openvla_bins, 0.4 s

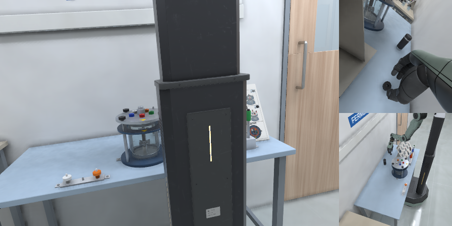R 167 37 1327, 8 97 24, -99 10 -5, 40, tips 20 27 148, 31 86 150, 8 86 149, -13 48 80. Base. Camera 439, -8 -97 -24

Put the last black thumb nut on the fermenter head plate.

128 144 132 128 128 128 87 128 128 128 128 128 128 128 128 128 128 128 128 128 128 128
